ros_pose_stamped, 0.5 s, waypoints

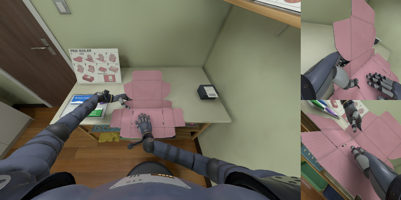R 409 49 744, 29 2 -96, 93 24 29, 30, tips 55 104 74, 27 143 97, 5 154 101, -18 144 98, -40 123 85. L 565 143 836, -40 -74 -54, -89 45 4, 50, tips 15 -15 124, 20 -79 125, 4 -79 125, -12 -80 122, -27 -82 109. Base. Head 0 52. Camera 125 0 1450, 62 0 -79, 0 -100 0
right_pose: {position: {x: 0.4091, y: 0.0488, z: 0.7442}, orientation: {x: 0.607, y: 0.781, z: 0.100, w: 0.109}}
right_gripper: {position: 0.0298}
right_thumb: {thumb_x: 0.0553, thumb_y: 0.1037, thumb_z: 0.0745}
right_index: {index_x: 0.0270, index_y: 0.1429, index_z: 0.0971}
right_middle: {middle_x: 0.0046, middle_y: 0.1541, middle_z: 0.1008}
right_ring: {ring_x: -0.0175, ring_y: 0.1443, ring_z: 0.0983}
right_little: {little_x: -0.0399, little_y: 0.1233, little_z: 0.0851}
left_pose: {position: {x: 0.5651, y: 0.1434, z: 0.8355}, orientation: {x: 0.466, y: -0.742, z: 0.236, w: 0.420}}
left_gripper: {position: 0.0498}
left_thumb: {thumb_x: 0.0154, thumb_y: -0.0145, thumb_z: 0.1240}
left_index: {index_x: 0.0203, index_y: -0.0794, index_z: 0.1254}
left_middle: {middle_x: 0.0041, middle_y: -0.0792, middle_z: 0.1251}
left_ring: {ring_x: -0.0124, ring_y: -0.0798, ring_z: 0.1217}
left_little: {little_x: -0.0273, little_y: -0.0819, little_z: 0.1092}
base: {forward: 0.0000, left: 0.0000, turn_left: 0.000}
head: {pan: -0.001, tilt: 0.907}

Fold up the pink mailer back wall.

right_pose: {position: {x: 0.4079, y: 0.0470, z: 0.7376}, orientation: {x: 0.608, y: 0.784, z: 0.082, w: 0.096}}
right_gripper: {position: 0.0146}
right_thumb: {thumb_x: 0.0554, thumb_y: 0.1036, thumb_z: 0.0745}
right_index: {index_x: 0.0268, index_y: 0.1392, index_z: 0.1010}
right_middle: {middle_x: 0.0046, middle_y: 0.1458, middle_z: 0.1101}
right_ring: {ring_x: -0.0176, ring_y: 0.1439, ring_z: 0.0982}
right_little: {little_x: -0.0399, little_y: 0.1233, little_z: 0.0852}
left_pose: {position: {x: 0.5551, y: 0.1455, z: 0.8384}, orientation: {x: 0.417, y: -0.811, z: 0.205, w: 0.357}}
left_gripper: {position: 0.0467}
left_thumb: {thumb_x: 0.0155, thumb_y: -0.0145, thumb_z: 0.1240}
left_index: {index_x: 0.0223, index_y: -0.0724, index_z: 0.1244}
left_middle: {middle_x: 0.0041, middle_y: -0.0800, middle_z: 0.1253}
left_ring: {ring_x: -0.0124, ring_y: -0.0803, ring_z: 0.1217}
left_little: {little_x: -0.0273, little_y: -0.0817, little_z: 0.1088}
base: {forward: 0.0001, left: 0.0000, turn_left: 0.000}
head: {pan: -0.003, tilt: 0.907}
